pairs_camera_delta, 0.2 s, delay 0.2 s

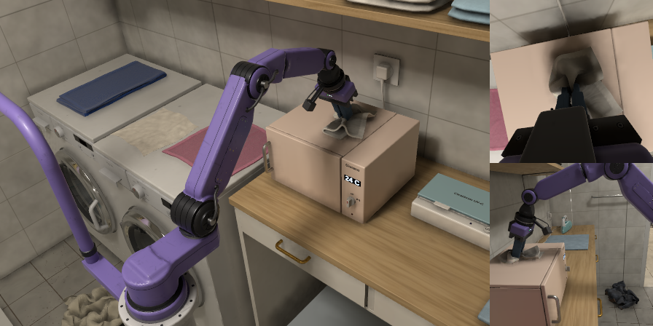R 276 -137 1317, 40 53 75, 70 34 -62, 9. Camera 1759, -12 -80 -59

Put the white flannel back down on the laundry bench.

position x=-23 y=-3 z=+13 rotation rx=+0.1 ry=-0.4 rz=+0.1 grip=-3
